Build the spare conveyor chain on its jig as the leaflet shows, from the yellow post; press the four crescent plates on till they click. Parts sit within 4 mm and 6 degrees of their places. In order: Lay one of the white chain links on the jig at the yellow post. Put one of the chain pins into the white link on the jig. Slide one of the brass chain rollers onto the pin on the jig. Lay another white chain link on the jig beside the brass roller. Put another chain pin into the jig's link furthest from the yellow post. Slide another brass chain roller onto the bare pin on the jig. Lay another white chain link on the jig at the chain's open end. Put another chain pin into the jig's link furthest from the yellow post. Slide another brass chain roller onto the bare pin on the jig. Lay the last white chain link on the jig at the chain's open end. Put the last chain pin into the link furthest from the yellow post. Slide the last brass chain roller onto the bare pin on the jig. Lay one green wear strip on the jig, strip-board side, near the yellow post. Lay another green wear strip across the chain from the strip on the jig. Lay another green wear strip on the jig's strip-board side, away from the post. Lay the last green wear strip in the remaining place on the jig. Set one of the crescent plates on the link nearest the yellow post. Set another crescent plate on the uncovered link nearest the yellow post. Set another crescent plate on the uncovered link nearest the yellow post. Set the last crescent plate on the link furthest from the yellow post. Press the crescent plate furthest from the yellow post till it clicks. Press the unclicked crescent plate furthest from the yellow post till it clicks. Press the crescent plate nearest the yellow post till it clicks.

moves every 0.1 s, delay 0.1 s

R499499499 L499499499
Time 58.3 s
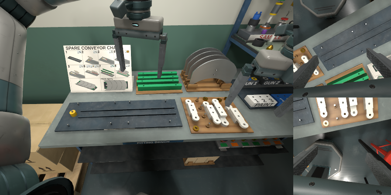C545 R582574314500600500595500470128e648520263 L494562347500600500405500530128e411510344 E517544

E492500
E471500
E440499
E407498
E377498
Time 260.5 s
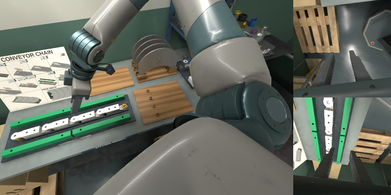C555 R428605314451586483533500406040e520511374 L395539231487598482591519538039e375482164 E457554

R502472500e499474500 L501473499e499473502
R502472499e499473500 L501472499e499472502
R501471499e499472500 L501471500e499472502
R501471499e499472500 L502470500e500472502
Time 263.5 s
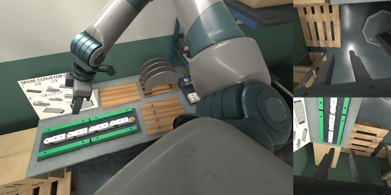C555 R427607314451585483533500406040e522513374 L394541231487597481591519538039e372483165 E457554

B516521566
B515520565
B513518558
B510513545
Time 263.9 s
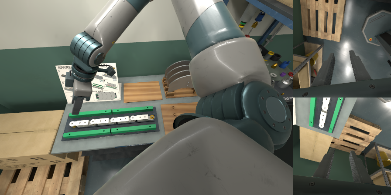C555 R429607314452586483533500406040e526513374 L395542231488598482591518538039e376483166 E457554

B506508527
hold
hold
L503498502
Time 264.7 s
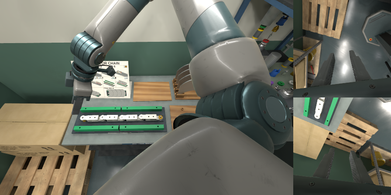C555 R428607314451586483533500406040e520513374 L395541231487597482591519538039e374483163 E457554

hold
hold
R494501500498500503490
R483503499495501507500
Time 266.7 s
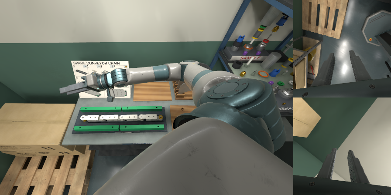C555 R405613341402518487489411456030e553605366 L395541231487598482591519538039e374483163 E457554

R536503557465525500500
R542505559466525500500e532533462
R548506559467526499500e531528464
R556508560467528498500e531522466
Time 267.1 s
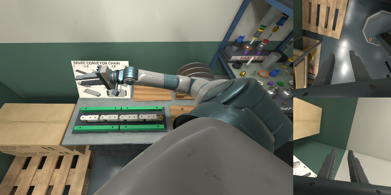C555 R417614361402518508482402499030e564620353 L395541231487598482591519538039e374483163 E457554

R563510559469529497500e531517468
R570511556471529495500e532511472
R576513552474529493500e532505477
R581514546477529492500e533499481
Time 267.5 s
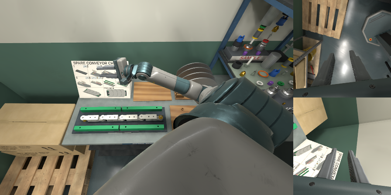C555 R438618381409529530484410540030e576625342 L395541231487598482591519538039e374483164 E457554

R584516541479528490500e534492486
R586517535481527488500e536486490
R588517530483526487500e536480494
R590517525485524485500e537476497
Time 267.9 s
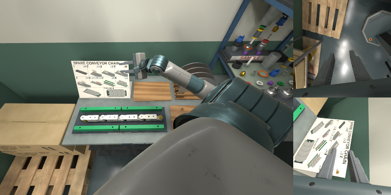C555 R466624395426548547491424564030e588623337 L394541231487598482591519538039e374483164 E457554

R591518521486523483500e538471499
R592517517487521482500e537467500
R593517513487520481500e537464499
R594517509487518480500e536462499
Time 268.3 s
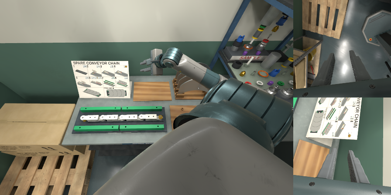C555 R496630402450568554497437577030e602614335 L394541231487598482591519538039e374483164 E457554

R594517506486516479500e533462498
R594517503486513479500e530463497
R594516502484511479500e528466495
R594516500483509480500e524470494
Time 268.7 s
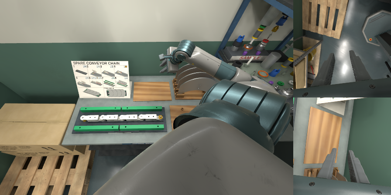C555 R527636405477584548499450587030e614602333 L394541231487598482591519538039e374483164 E457554

R592515498482508482500e520474493
R590514497481505484500
R588514496480504487500e517476493
R588513496479502491500e515479493
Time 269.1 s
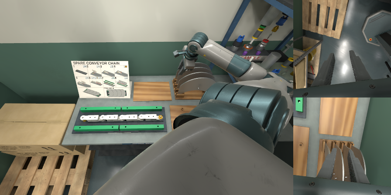C555 R558642405497595531498469595030e622593329 L394541231487598482591519538039e374483164 E457554

R586513496479501495500e512484493
R580513497481501499500e509490493
R570512497484500501500
R553509498489500502500
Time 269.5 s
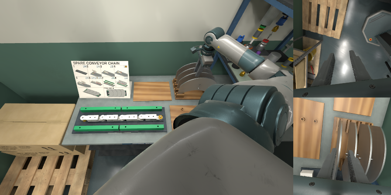C555 R586646405502600508499492600030e627588326 L394541231487598482591519538039e373483164 E457554

R536506498493500502500
R519503498
hold
hold
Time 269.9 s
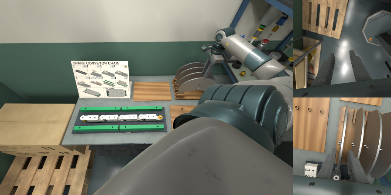C555 R598649404500600499499501600030e627587325 L394541231487597482591519538039e373483164 E457554

R500498499500500500500
hold
hold
hold
R500499498
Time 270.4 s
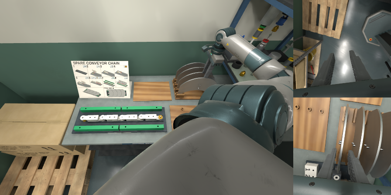C555 R598649404500600499499501600030e628587325 L394541231487597482591519538039e373483164 E457554

hold
R499499497
hold
hold
hold
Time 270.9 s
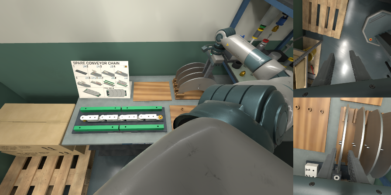C555 R598649404500600499499501600030e628587325 L394541231487597482591519538039e373483164 E457554

R499503498
R498510498
R497520498
R497529498501500500500
R497535498
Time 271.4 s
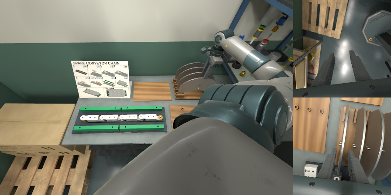C555 R598652404500600499499501600030e627588325 L394541231487597482591519538039e373483164 E457554

R498536498
R499530498
R500521498
R500511498
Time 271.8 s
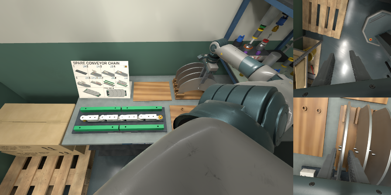C555 R597664404500600500499500600030e626591324 L394541231487597482591519538039e373483164 E457554

hold
hold
hold
R500499499500500500470
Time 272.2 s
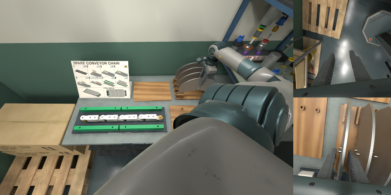C555 R597667404500600500499500600030e626592324 L394541231487597482591519538039e373483164 E457554

hold
hold
hold
R500496498
R500492498
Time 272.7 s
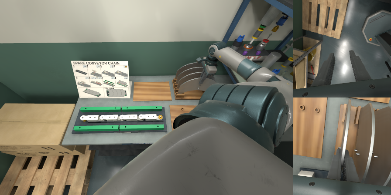C555 R597667404500600500499500600006e626592324 L394541231487597482591519538039e373483164 E457554

R500486498
R500479499
R499475498
R499471498
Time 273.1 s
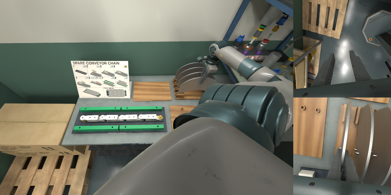C555 R597665403500600500499500600006e626592323 L394541231487597482591519538039e373483163 E457554

R499471498
R500471498
R500475498
R500479499
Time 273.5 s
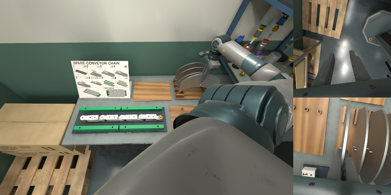C555 R597656404500600500499500600006e627589324 L394541231487597482591519538039e373483163 E457554

R500484499
hold
hold
hold
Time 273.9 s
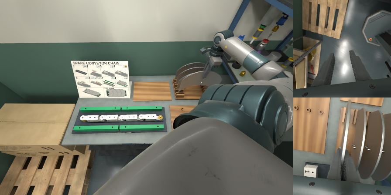C555 R597651404500600500499500600006e627588324 L394541231487597482591519538039e373483163 E457554

hold
R493494497499498501500 L499505501500496499490
R485491496498497503500 L499512506500491498500
R469485494495493506500 L498524516500483495500
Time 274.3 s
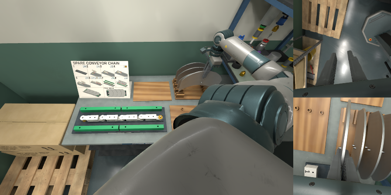C555 R596651403499600499498501600006e627588324 L394542231488598481590519540029e373483164 E457554

R456480492493490509500 L498535526500475493500
R443476490492487511500 L498545534499468489500
R435475487492485513500 L500551539497464487500e475520539
R431476485493484515500 L501554542496463484500e472528540
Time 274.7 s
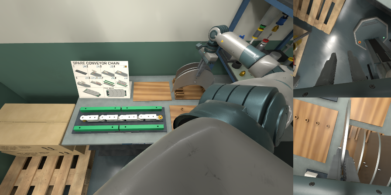C555 R581645401489599490486508599006e625585330 L393553241503598479576512564029e369485171 E457554

R430479484495483516500 L503554542495463482500e473532540
R430483483497483517500 L503554542494464480500e471541536
R430487483499484518500 L504553542493464479500e470549534
R431492482500485519500 L503554542492465478500e472553531
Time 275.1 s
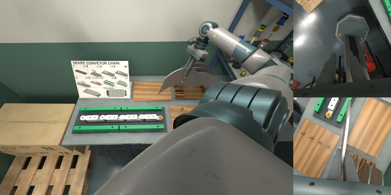C555 R558640396475595481465510593006e621583336 L395572255532592479544505590029e361494184 E457554

R431496483501486520500 L503555541492466477500e476552529
R431499483503487521500 L502555539491467476500e480552526
R431501484505488522500 L502555537491467476500e482555523
R432503484507489522500 L500555534490467476500e482566515
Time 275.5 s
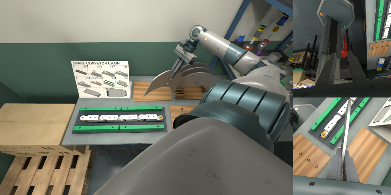C555 R535640391458588477449498586006e617587340 L396590270562577488508509599029e352512194 E457554

R433504484507490522500 L499554531489468476500e484571509
R433505484508491522500 L498553527488468476500e488568505
R434505483509492522500 L497553524487468476500e493561503
R434506483510493522500 L496552521486468476500
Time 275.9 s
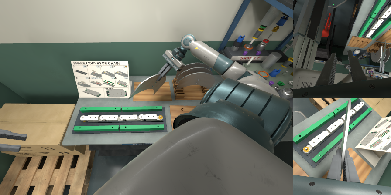C555 R513643386440577478442478579006e611599338 L396609281582556505477525594029e347533199 E457554

R436506483511493523500 L495551519486468476500
R436505483511494523500 L493549516485469476500
R437507481512495522500e463546476 L492549514485469476500
R437508480512495522500 L490549512484469476500
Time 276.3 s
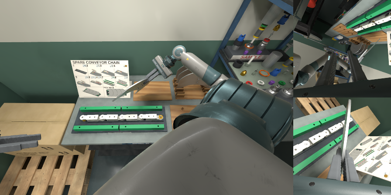C555 R492644381425563482445455570006e602614334 L394625288589535529456550575029e346551198 E457554

R438510478513496521500 L490548510484470476500
R439513477514496521500 L489548508484470475500
R439514476515497520500 L488546508485471474500
R440517474516497520500 L487545506485471473500
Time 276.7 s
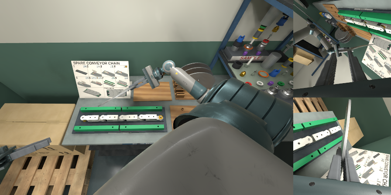C555 R471650375413547486454433558006e590630325 L391643292582518554454575546029e348570195 E457554

R440520473517497519500e451541461 L486543506485472473500
R441522473518497518500e449537460 L486542504485472473500
R441523472518498517500 L485541503486473472500
R441523473519498516500 L486539502487474473500
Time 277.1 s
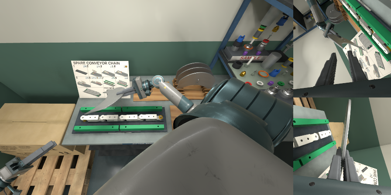C555 R451658367406531490468415541006e576643313 L386658294565506576470594518029e353586191 E457554

R441522472519499515500 L487535502489477474500
R442520473520499515500 L490527501491482480500
R444518473519500515500 L494518500494487486500
R449514474518501516500e443514465 L497509500
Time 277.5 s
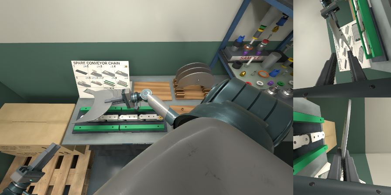C555 R432666358402517494482404520006e559651301 L382670295545501590496600501029e359598187 E457554

R455510476516502515500e446510467
R467506482512502512500e457506473
R478502487508502509500 L502499499500500500500
R490499493
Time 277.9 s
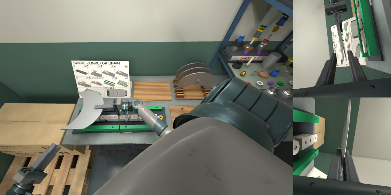C555 R418671351400503498497400502006e543655291 L381671295541500591500600500029e360600186 E457554

R497498497
hold
hold
hold
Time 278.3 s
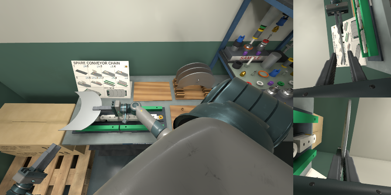C555 R415671350400501499499400500006e539655288 L381671295541500591500600500029e360600186 E457554

hold
hold
R502497500
R503496501 L502497500
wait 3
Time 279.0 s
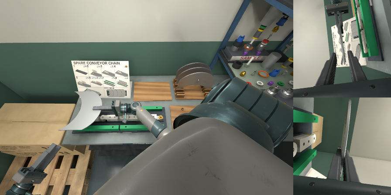C555 R416671350400501499499400500006e539655288 L381671295541500591500600500029e360600185 E457554

L503499506
L506499513
L510499527
L515500539
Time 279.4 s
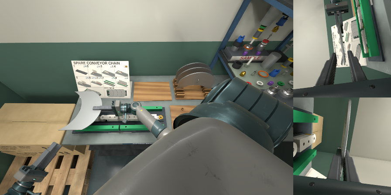C555 R416671350400501499499400500006e539655288 L382671297541500591500600500029e360601187 E457554

L518499548501501499500e507512538
L520500551e508512542
L521499549e509511541
L520499545
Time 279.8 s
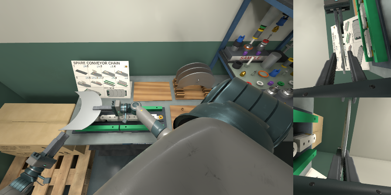C555 R416671350400501499499400500006e539655288 L387671313542499591501600501029e362604197 E457554

R502497499 L517498535
L512498524
L508498512
L504498505
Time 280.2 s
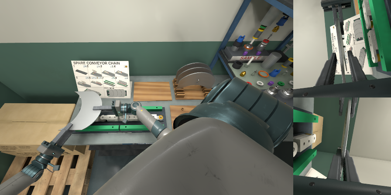C555 R416671350400501499499400500006e539655288 L392671324542499591501600501029e365607207 E457554

hold
hold
L501499499500500500470
hold
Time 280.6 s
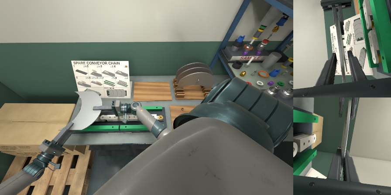C555 R416671350400501499499400500006e539655288 L393671325542499591501600500028e365607208 E457554

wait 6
L501499499
hold
hold
R501497500500500502524
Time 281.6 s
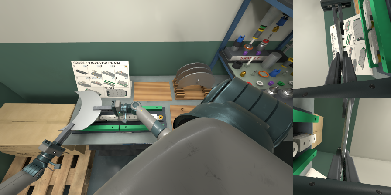C555 R416671350400501499499400500006e539655288 L393671325541499591501600500006e365607208 E457554

hold
hold
hold
R506500499
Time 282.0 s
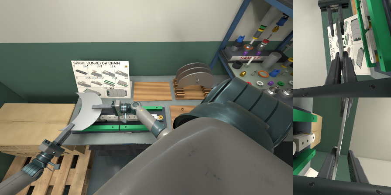C555 R416670350400500499500400500030e539655288 L393672325542502591500600497006e364606207 E457554

R514500499
R528500499
R543499499
R549498500 L502499499
